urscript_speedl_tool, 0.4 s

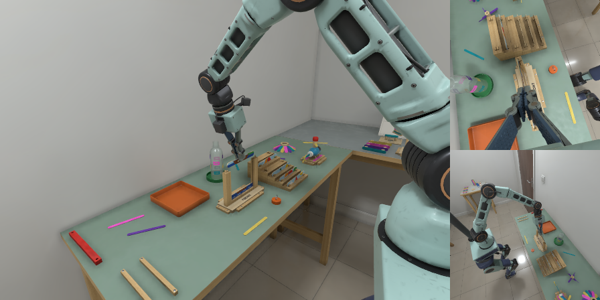R 39 301 761, 25 93 28, 74 0 -67, 1. Base. Camera 476, -1 35 94, 100 4 0

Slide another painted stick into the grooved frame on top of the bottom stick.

speedl(in_tool([-0.026, 0.003, 0.062, 0.00, -0.02, 0.00]), a=5)
rq_move(255)
set_base([0.000, 0.000, 0.000])
